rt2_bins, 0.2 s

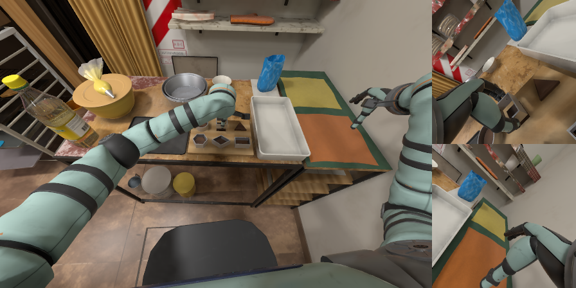R 420 -467 193, 15 -8 -99, 87 -46 17, 81, tips 13 -10 103, 18 89 104, 3 90 105. L 545 -87 64, 0 0 -100, -99 14 0, 41, tips 13 -11 104, 18 -65 105, 4 -65 105. Base. Camera 146 -11 497, 55 -7 -83, -11 -99 1

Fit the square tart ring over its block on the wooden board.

0 128 128 128 128 128 128 0 128 128 128 128 128 128 128 128 128 130 127 123 128 128 128 172 128 128 128 128 128 128 128 128 128 128 128 128
